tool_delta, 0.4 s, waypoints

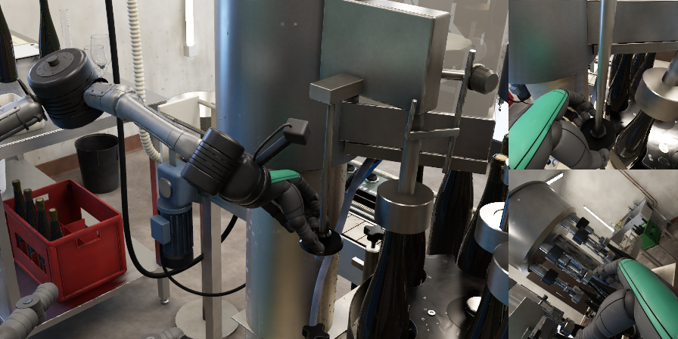R -100 288 339, 52 -6 85, 85 -5 -52, 96, tips 15 -12 123, 21 106 124, 4 106 125, -13 107 122, -28 104 102. L 96 471 747, 58 81 -9, -14 -1 -99, 54, tips 15 -13 124, 21 -81 126, 4 -82 125, -12 -78 122, -27 -79 109. Camera 1680, 1 45 89, 100 -1 0

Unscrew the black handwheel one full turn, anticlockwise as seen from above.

R499502501500500500500 L500501505520501473486t499497500i500499500m500503500r500500500l500500500
